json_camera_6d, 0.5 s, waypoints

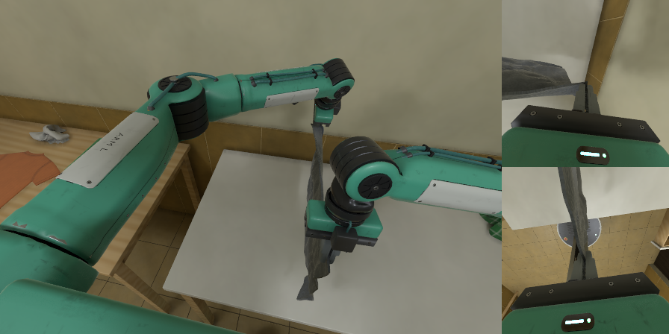R 148 172 426, -3 82 57, 99 12 -11, 3. L 218 -148 731, 7 31 95, 15 -94 30, 3. Base. Head 12 46. Camera 1613, 0 -69 -72
{"right": {"position": [0.148, 0.172, 0.426], "rotation": [0.156, -0.564, 0.811, 0.987, 0.116, -0.109], "gripper": 0.003}, "left": {"position": [0.218, -0.148, 0.731], "rotation": [-0.987, -0.117, 0.111, 0.145, -0.942, 0.302], "gripper": 0.003}, "base": [0.000, 0.000, 0.000], "head": [0.202, 0.801]}

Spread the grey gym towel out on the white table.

{"right": {"position": [0.148, 0.207, 0.463], "rotation": [0.158, -0.562, 0.812, 0.987, 0.118, -0.110], "gripper": 0.004}, "left": {"position": [0.218, -0.113, 0.769], "rotation": [-0.987, -0.115, 0.111, 0.144, -0.944, 0.298], "gripper": 0.004}, "base": [0.000, 0.000, 0.000], "head": [0.200, 0.801]}
